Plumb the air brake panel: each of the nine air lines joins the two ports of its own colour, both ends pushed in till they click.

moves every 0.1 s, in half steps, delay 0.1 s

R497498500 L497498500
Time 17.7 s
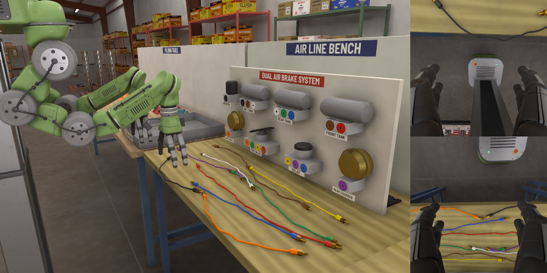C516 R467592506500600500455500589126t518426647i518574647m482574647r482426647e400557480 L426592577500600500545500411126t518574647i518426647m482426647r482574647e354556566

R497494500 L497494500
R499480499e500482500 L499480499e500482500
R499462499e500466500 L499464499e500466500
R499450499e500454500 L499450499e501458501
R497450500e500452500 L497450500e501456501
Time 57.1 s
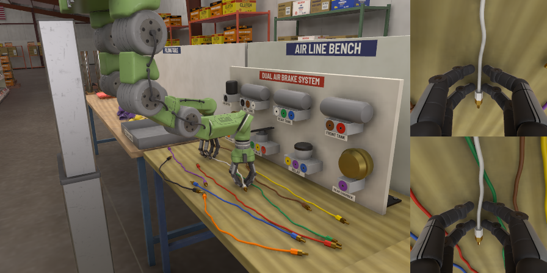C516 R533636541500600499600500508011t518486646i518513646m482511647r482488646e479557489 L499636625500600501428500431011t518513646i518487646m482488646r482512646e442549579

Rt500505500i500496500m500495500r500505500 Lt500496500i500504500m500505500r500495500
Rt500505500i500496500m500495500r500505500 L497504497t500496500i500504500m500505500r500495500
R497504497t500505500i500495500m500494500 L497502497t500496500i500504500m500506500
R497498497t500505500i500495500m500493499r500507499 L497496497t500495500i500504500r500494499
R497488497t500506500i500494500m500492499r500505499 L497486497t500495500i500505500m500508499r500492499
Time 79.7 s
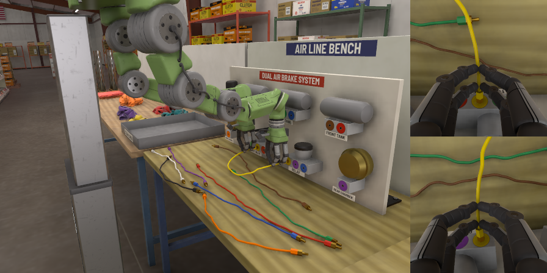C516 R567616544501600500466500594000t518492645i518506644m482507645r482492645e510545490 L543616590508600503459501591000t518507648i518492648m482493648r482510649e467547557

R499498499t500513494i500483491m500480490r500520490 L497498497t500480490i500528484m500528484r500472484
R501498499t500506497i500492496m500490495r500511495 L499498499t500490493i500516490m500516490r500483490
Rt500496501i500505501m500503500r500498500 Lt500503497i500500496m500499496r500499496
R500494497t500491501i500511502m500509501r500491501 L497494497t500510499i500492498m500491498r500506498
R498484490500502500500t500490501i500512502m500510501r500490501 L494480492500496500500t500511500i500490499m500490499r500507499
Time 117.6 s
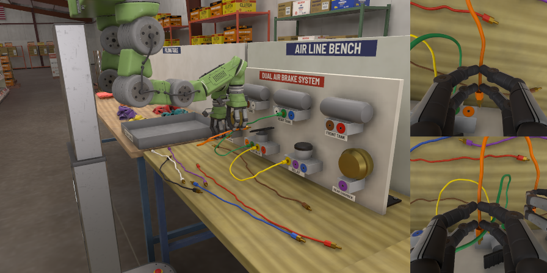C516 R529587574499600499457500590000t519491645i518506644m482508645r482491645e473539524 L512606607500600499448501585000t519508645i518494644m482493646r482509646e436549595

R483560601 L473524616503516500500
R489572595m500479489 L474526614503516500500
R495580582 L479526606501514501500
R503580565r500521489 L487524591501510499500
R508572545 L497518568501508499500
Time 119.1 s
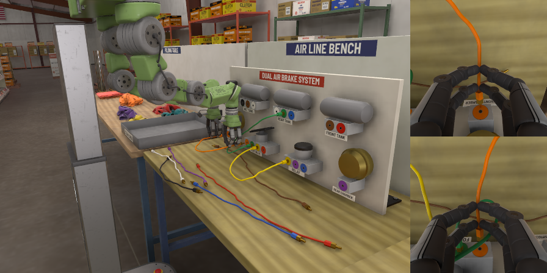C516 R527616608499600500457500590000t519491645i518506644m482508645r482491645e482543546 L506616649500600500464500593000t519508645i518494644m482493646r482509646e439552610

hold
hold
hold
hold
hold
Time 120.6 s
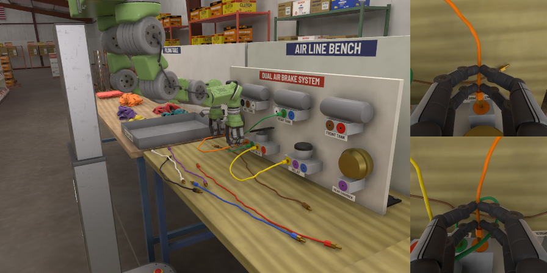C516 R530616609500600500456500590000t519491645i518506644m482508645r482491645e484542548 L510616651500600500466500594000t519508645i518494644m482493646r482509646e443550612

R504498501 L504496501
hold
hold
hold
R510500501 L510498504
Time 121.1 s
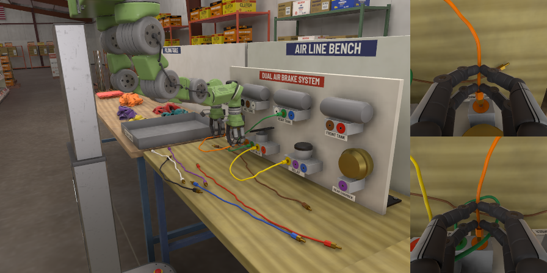C516 R531616610500600500456500590000t519491645i518506644m482508645r482491645e485541549 L510616651500600500466500594000t519508645i518494644m482493646r482509646e443550612

R517500505 L519498506
R524500509 L526496510
R526500510 L526498510
R525496512 L529496510
R523498510 L526498507m500522488r500477488
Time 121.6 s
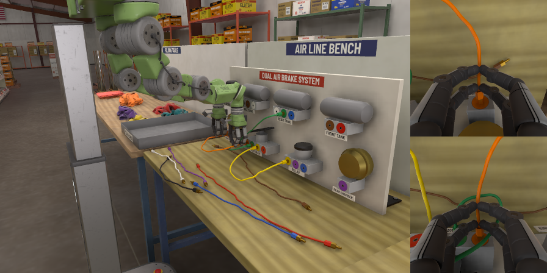C516 R534617611500600500456500590000t519491645i518506644m482508645r482491645e488539552 L513616653500600500466500594000t519507645i518494644m482493645r482509645e447548614

R525496512 L526496507i500519490
R523496510 L524494509
R523494510 L524494509
R522494509 L523492507
R509494502 L510494501e493510496
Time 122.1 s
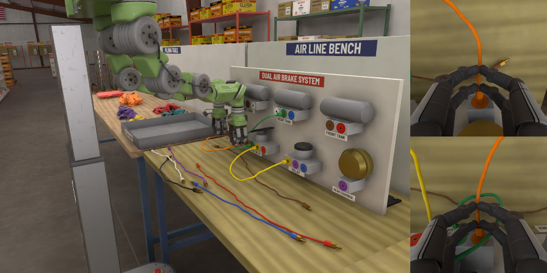C516 R534616611500600499456500590000t519491645i518506644m482508645r482491645e490537553 L513616653499600500466500594000t519507645i518495644m482493646r482509646e449547615

R496496499 L498496496t500487493e480518490
R493500496 L494498495
R491500495 L493498493
hold
hold
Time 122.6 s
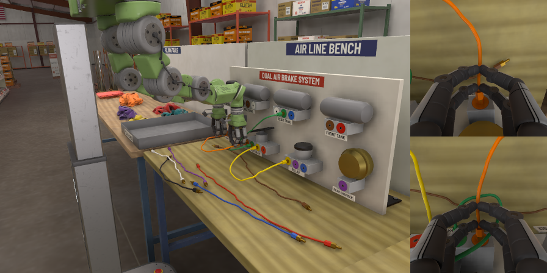C516 R534617611500600500456500590000t519491645i518506644m482508645r482491645e487539550 L513616652500600500466500594000t519507645i518495644m482493646r482509646e445550613

Lt500489495i500516492m500519490r500480490
hold
R496498496t500517491i500478487m500475486r500525486 Li500517491
R493498493t500520489i500475484m500472483r500528483 Lt500487493i500519489m500522488r500477488
R488498492i500474483m500471482r500529482 Lt500486493
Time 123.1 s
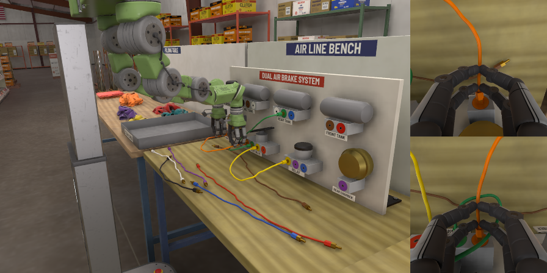C516 R533616611501600500456500590000t519491645i518506644m482508645r482491645e486540549 L513616652501600500466500594000t519507645i518495645m482493646r482509646e445551613

R483500489t500520489
R478500488
R477500487 Li500520489m500523488
R478498488
R480498490 Lr500476488
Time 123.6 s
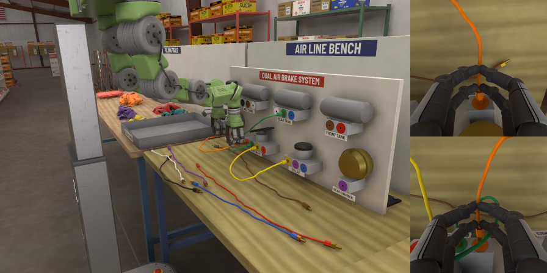C516 R529616608501600500456500590000t519491645i518506644m482508645r482492645e482542546 L512616652501600500466500594000t519506645i518495645m482493646r482509646e445550613

R483498489
R487498491 Lr500476487
R490500493 Lm500523487
hold
hold
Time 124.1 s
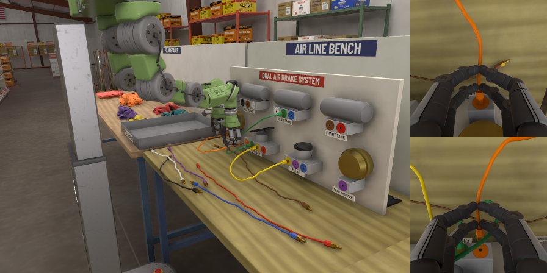C516 R526616607501600500456500590000t519491645i518506644m482508645r482492645e480544544 L513616652501600500466500594000t519506645i518495645m482493646r482509646e445550613

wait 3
R498498496
hold
hold
R497498497
hold
hold
R493496496500506500500
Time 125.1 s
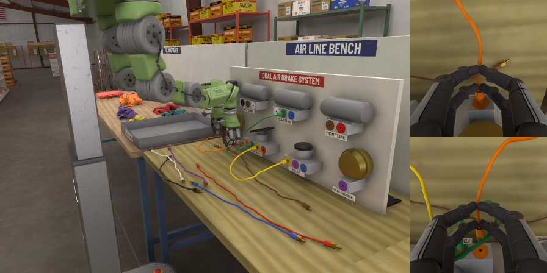C516 R526616607500600500456500590000t519491645i518506644m482508645r482492645e480544544 L513616652501600500466500594000t519506645i518495645m482493646r482509646e445550613

R488492495500514500500
R481488494500524500500
R476484491500532500500
R471484490500534500500
R470482491500536500500
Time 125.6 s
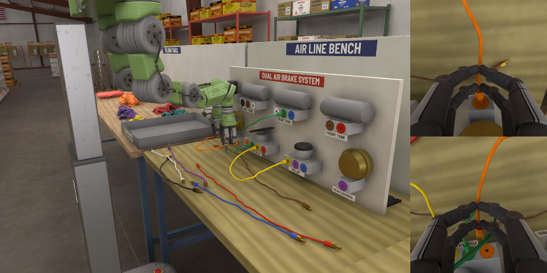C516 R521614605501600500475500597000t519491645i518506644m482508645r482492645e478544542 L513616652501600500466500594000t519506645i518495645m482493646r482509646e445550613

R473484491499536501500
R476484491499536501500
R480484490500536500500
R481484491500536500500
R483486492500534500500
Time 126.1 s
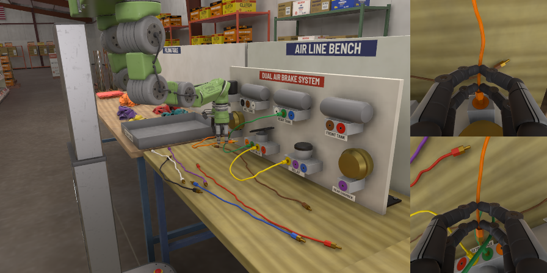C516 R515610604501600500508500600000t519491645i518506644m482508645r482492645e473543539 L513616652501600500466500594000t519506645i518495645m482493646r482509646e445550613

R484486494500534500500
R484486491500536500500
R484484491500536500500
R484484491500536500500
R485484492500536500500
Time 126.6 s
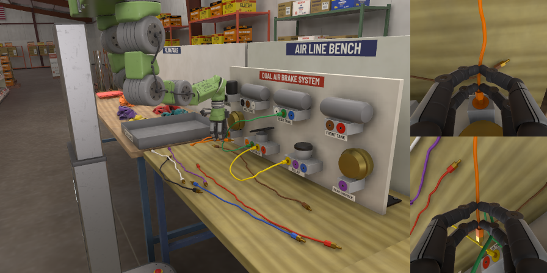C516 R511606602501600500544500590000t518491645i518506644m482508645r482492645e470540536 L513616652501600500466500594000t519506645i518495645m482493646r482509646e445550613

R484486491499536501500
R484486491500536500500
R485486492500534500500e494496495
R487486494501530501500e496500496
R490490493501522501500
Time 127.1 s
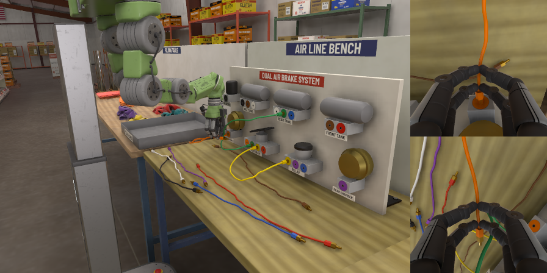C516 R507603600500600500568500573000t518491645i518506644m482508645r482492645e468539534 L513616652501600500466500594000t519506645i518495645m482493646r482509646e445550613

R493494496500514500500
R496496496
R497496497500502500500
hold
hold
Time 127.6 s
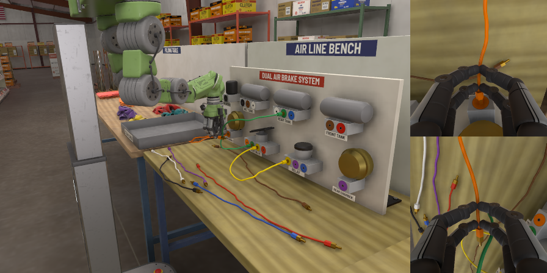C516 R506602600500600500575500567000t518491645i518506644m482508645r482492645e468539533 L513616652501600500466500594000t519506645i518495645m482493646r482509646e445550613

R491494492
R482490487500498500500
R468482479500496500500
R455478472500496500500e476502470
R452476470500496500500e475508469
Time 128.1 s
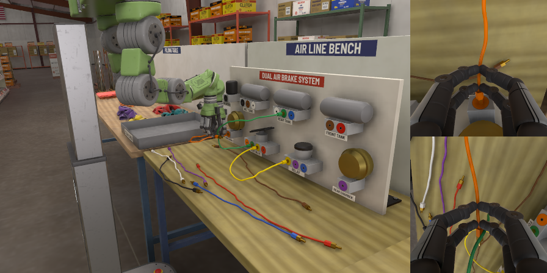C516 R501599597500600500573500568000t518491645i518506644m482508645r482492645e465538530 L513616652501600500466500594000t519506645i518495645m482493646r482509646e445551613

R456478471500496500500e479512473 Le501500501
R467482480500496500500e485512481 Le501496501
R480490487e494506492
R490496493e499500499
Re501500501
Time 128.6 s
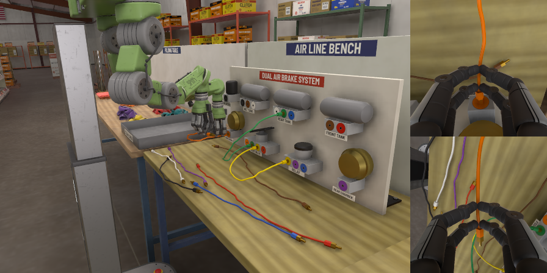C516 R493595592501600500571500570000t518491645i518506644m482508645r482492645e460541522 L513616652501600500466500594000t519506645i518495645m482493646r482509646e445550613

hold
hold
hold
hold
hold
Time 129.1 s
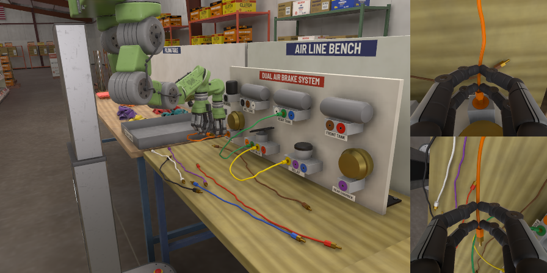C516 R493595592500600500571500570000t518491645i518506644m482508645r482492645e460541522 L513616652501600500466500594000t519506645i518495645m482493646r482509646e445550613

hold
hold
hold
hold
hold
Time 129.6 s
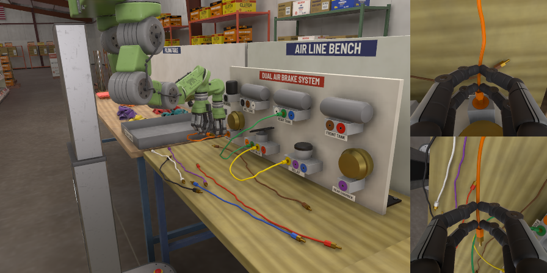C516 R493595592500600500571500570000t518491645i518506644m482508645r482492645e460541522 L513616652501600500466500594000t519506645i518495645m482493646r482509646e445550613

hold
hold
hold
hold
hold
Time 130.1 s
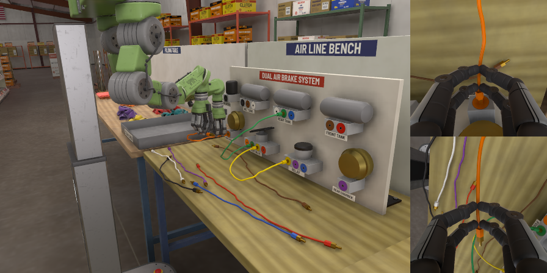C516 R493595592500600500571500570000t518491645i518506644m482508645r482492645e460541522 L513616652501600500466500594000t519506645i518495645m482493646r482509646e445550613

L499500499t500487493i500519490m500522488r500477488
L501500499t500495497i500509495m500512494r500487494
Lt500505500i500495500m500497499r500501499
L499496499t500510501i500488501m500490500r500508500
R503500500500494500500 L496482496t500510502m500489501r500509501
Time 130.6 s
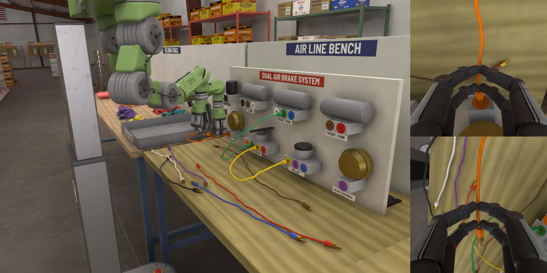C516 R493595592500600500571500570000t518491645i518506644m482508645r482492645e460541522 L513616652501600500466500594003t519511645i518492645m482490645r482511646e445550613

R510504504500488500500 L491468495i500491502r500508501
R525510512501472501500 L491468495m500497501r500503501
R539518519501456501500 L496478496
R548524525501448501500 L497494497
R554528527501446501500 L499504499
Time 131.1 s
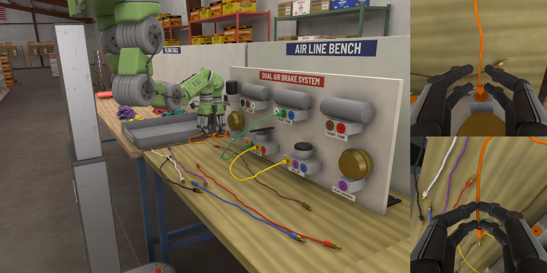C516 R499598595499600500552500586000t518491645i518506644m482508645r482492645e463542526 L511610651501600501466500594018t519517647i518483647m482483647r482517647e444549612

R556528527501446501500
R553526524500446500500 L499500499
R546522518503446500500
R542516514503446500500
R540516512500446500500
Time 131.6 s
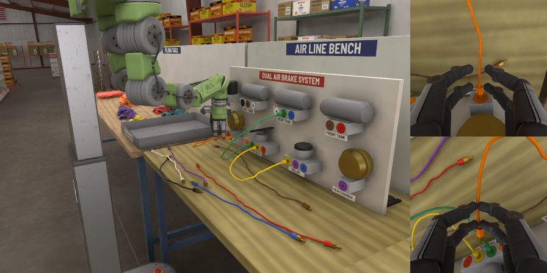C516 R514605602497600500503500600000t519491645i518506644m482508645r482492645e472544537 L511611651501600500466500594018t519517647i518483647m482483647r482517647e444549612

R542520514500446500500
R543530515501452501500
R543538515501458501500
R532534510501472499500
R520526505501488499500 L499498499
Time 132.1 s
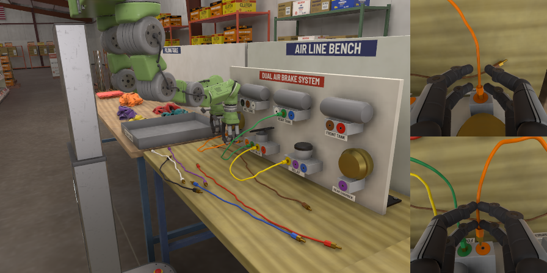C516 R526614607496600498459501591000t519491645i518506644m482508645r482492645e482544546 L511611651501600500466500594018t519517647i518483647m482483647r482517647e444549612

R507514501501496499500
hold
hold
hold
hold
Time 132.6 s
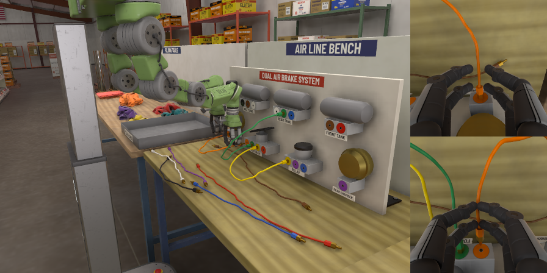C516 R527616607497600498457500590000t519491645i518506644m482508645r482492645e483544547 L511611651501600500466500594018t519517647i518483647m482483647r482517647e444549612

R504498501501500499500
R509496505
R510496504501502499500
R509498502
R509498502
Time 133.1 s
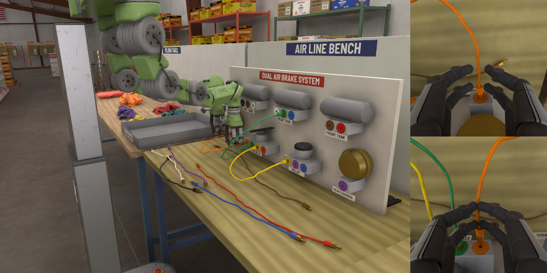C516 R529616609497600499458500591000t519491645i518506644m482508645r482492645e484543548 L511611651501600500466500594018t519517647i518483647m482483647r482517647e444549612

R509498502
R509498502
R507498501
hold
R501498499
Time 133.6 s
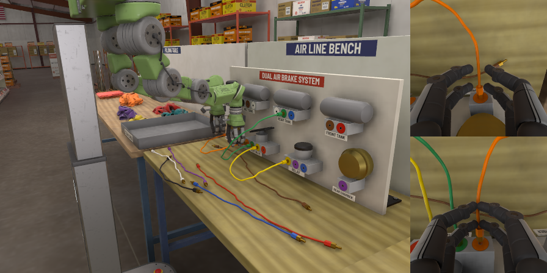C516 R531616610497600499458500591000t519491645i518506644m482508645r482492645e486542550 L511611651501600500466500594018t519517647i518483647m482483647r482517647e444549612

hold
hold
R509498502
R519498506
R524496509
R526496510
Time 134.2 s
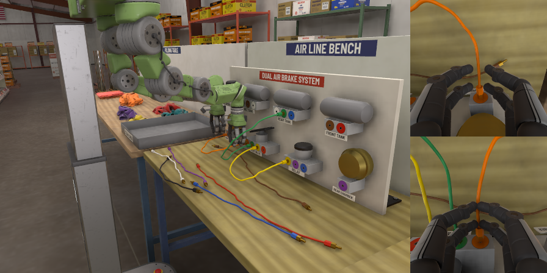C516 R533617611497600498458500591000t519491645i518506644m482508645r482492645e488540551 L511611651501600500466500594018t519517647i518483647m482483647r482517647e444549612

R523496510
R523494510
R525494512
R525494512
R525492512
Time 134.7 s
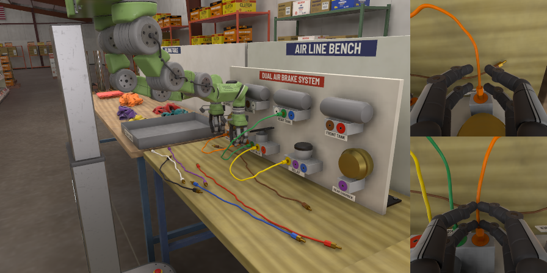C516 R534617611496600498458501591000t519491645i518506644m482508645r482492645e491537554 L510610651501600501466500594018t519517647i518483647m482483647r482517647e444549612

R523490510
R510492504
R497494497
R493496496
R491496495
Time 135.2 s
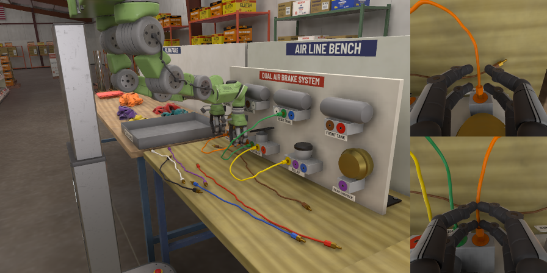C516 R534616611497600498458500591000t519491645i518506644m482508645r482492645e489539552 L512612652500600500466500594018t519517647i518483647m482483647r482517647e444549613

R493496496
hold
hold
hold
R500498497i500474484r500529483
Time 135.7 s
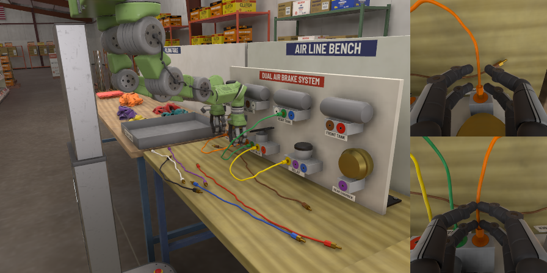C516 R533616611498600499458500591000t519491645i518506644m482508645r482492645e488540551 L511611651501600500466500594018t519517647i518483647m482483647r482517647e444549612

R501498499t500514493i500482490m500479489r500521489
Rt500501498i500498498m500495497r500505497
R500494497t500493501i500510502m500508501r500493501 L498498496500498500500
R495482493t500491502i500512503m500510502r500491502 L497496489
R490466488i500513503m500510502r500490502 L493490478500496500500
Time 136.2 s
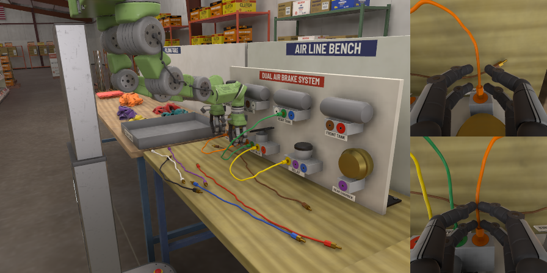C516 R533615611497600499458500591005t519488645i518509645m482511645r482489645e488540551 L511611651501600500465500594018t519517647i518483647m482483647r482517647e444549612

R485444475501500499500t500497501i500506501m500505501r500495501 L486476444500488500500
R483428465501498499500i500501500m500501500 L479462408500480500500
R488424459e486502471 L475456394500476500500
R495428458r500501500e499504489 L478456391499474501500e468494458
R504432460 L481460390499472501500
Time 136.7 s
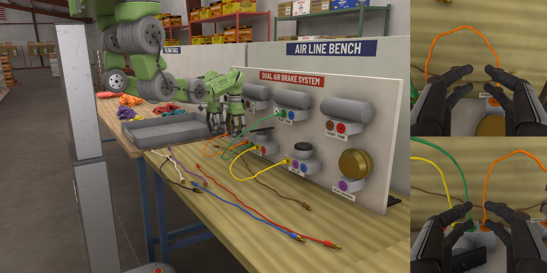C516 R531597602499600500457499590018t519483647i518517647m482518647r482482647e483541543 L507602629501600501449500586018t519517647i518483647m482483647r482517647e434549601

R511434461 L484464393497470503500
R518430462 L485462392497468503500
R522426461 L485462392497466503500
R525422458 L487464390496464502500
R528420458499502501500e511470494 L488464389496462502500e492478476
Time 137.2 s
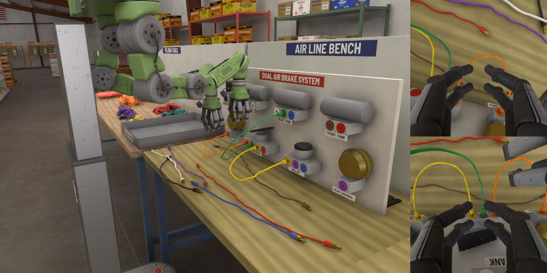C516 R535580593498600500457499590018t519483647i518517647m482517647r482483647e484536539 L504593603500600500428500569018t519517647i518483647m482483647r482517647e429545594

R532422462e517484499 L490466396497464503500e500486479
R535430467 L493470410497466503500e506492481
R529448477497500503500e518472501 L497480435496474502500e506494487
R516468485 L498488460497484500500
R505486491 L496496480
